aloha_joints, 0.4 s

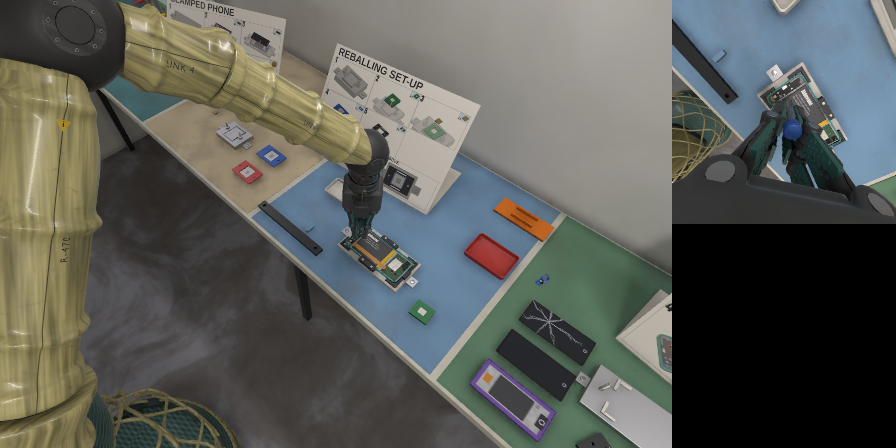R joints 139 -10 -25 105 34 -44 120, 723 -358 100, -1 0 -100, 35 -94 0, 8. Torso joints 546. Base. Camera 218 -550 856, 52 26 -81, 44 -90 -1
[2.419, -0.170, -0.431, 1.828, 0.595, -0.775, 2.100, 0.07, 0.546, 0.000, 0.000, 0.000]

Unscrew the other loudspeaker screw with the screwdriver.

[2.367, -0.281, -0.513, 1.816, 0.753, -0.850, 2.728, 0.05, 0.546, 0.000, 0.000, 0.000]
